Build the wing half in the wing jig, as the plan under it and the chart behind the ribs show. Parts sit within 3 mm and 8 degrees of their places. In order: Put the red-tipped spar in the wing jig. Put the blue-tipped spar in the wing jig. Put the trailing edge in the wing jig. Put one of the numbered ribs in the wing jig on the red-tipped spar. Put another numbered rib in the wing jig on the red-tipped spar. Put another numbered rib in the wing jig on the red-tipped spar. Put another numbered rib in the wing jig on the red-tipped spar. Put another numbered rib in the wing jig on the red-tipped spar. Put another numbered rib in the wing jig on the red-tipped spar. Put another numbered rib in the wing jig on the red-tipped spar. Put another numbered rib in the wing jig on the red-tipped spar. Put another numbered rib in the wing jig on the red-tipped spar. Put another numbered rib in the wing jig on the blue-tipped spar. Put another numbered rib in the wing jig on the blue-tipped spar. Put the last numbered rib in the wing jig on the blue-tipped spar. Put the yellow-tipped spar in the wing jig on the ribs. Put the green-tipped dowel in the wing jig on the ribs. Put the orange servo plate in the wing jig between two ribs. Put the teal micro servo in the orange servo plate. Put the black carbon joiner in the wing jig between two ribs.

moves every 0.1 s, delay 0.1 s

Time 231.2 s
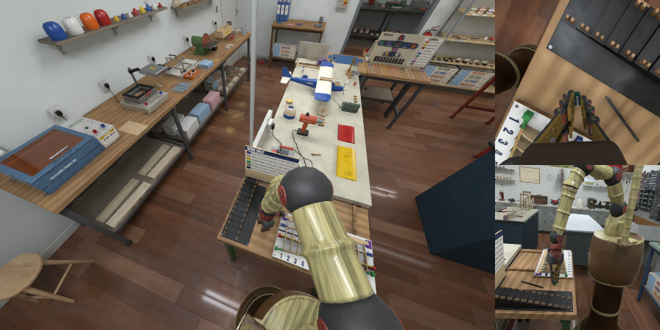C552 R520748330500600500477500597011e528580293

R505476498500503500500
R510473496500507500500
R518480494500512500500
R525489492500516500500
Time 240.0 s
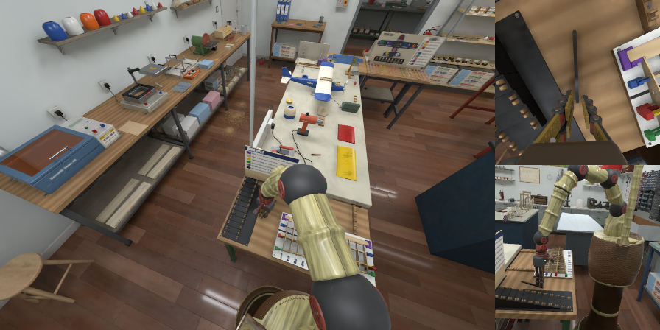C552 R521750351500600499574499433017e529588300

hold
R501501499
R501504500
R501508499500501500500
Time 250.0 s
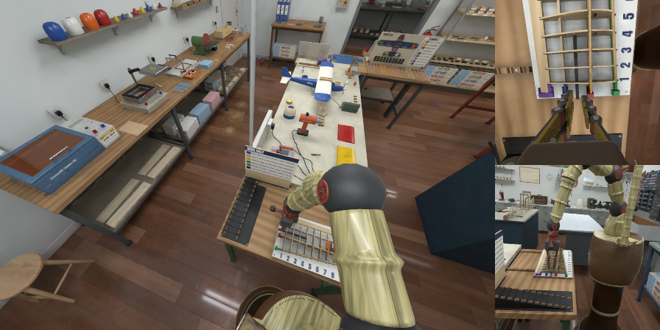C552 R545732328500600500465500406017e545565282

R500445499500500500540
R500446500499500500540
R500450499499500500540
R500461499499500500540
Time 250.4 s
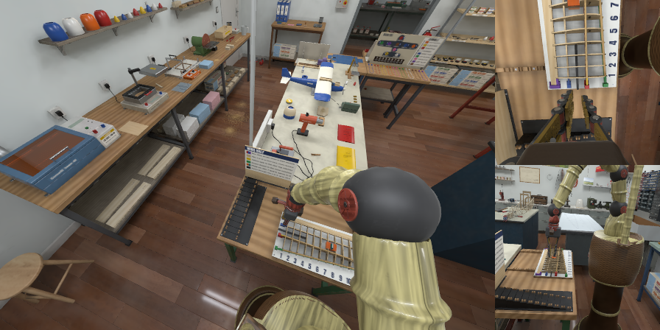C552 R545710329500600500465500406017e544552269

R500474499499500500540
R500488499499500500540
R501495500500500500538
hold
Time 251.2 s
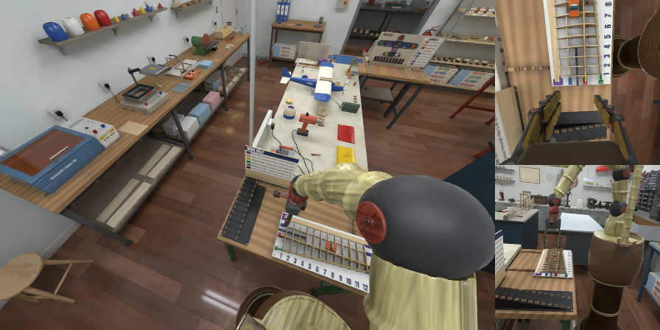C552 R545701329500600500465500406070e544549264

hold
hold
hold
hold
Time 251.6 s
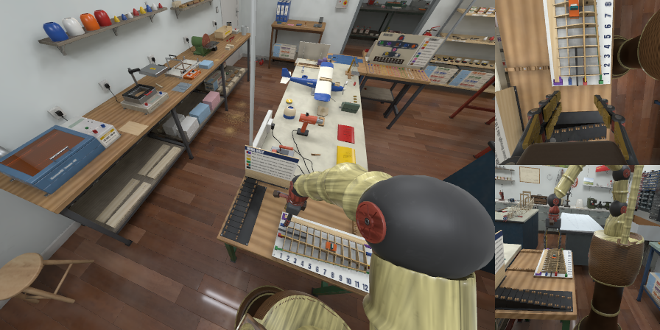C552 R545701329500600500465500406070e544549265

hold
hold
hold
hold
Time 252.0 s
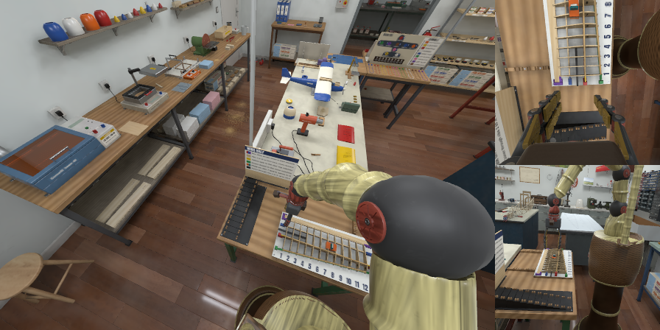C552 R545701329500600500465500406070e544549265

done
